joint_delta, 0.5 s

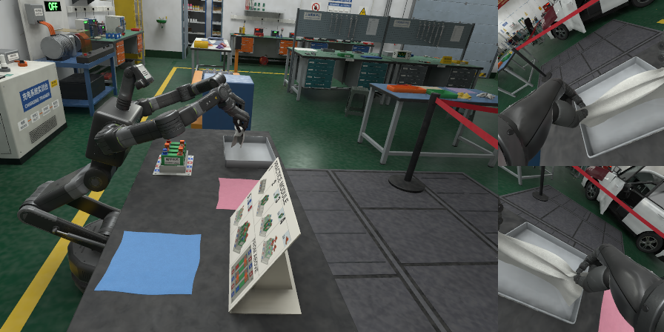R joints 133 26 -94 78 83 -71 58, 681 -76 976, 6 17 -98, 100 0 6, 0, tips 16 41 124, 17 56 125, 6 45 63, -11 43 55, -22 42 51. L joints 123 31 -76 80 73 -80 52, 681 122 980, 7 -17 -98, -100 -1 -7, 0, tips 16 -40 123, 17 -55 124, 6 -45 63, -10 -43 56, -22 -42 51. Torso joints 102. Base. Camera 526 -1572 1513, 12 89 -44, 99 -10 8

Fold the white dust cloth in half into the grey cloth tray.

R480523494558486502532500t500515495i501486494m500500500r500500500l500500500 L470525498558495498533500t504467482i506530483m500500500r500500500l501501500 B500500500
